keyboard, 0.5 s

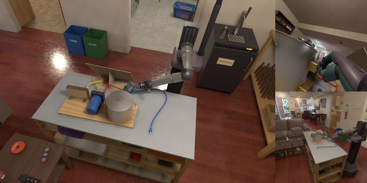R -57 1187 1050, -77 52 -37, -55 -83 0, 0, tips 14 45 121, 22 52 123, 5 52 123, -10 42 57, -22 41 52. Base. Camera 1325, 3 75 66, 100 -4 0

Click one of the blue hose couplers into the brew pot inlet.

> d1 j1 thumb 0 7 -2 index -1 -5 0 middle 0 -5 -1 B 0 0 -0.1
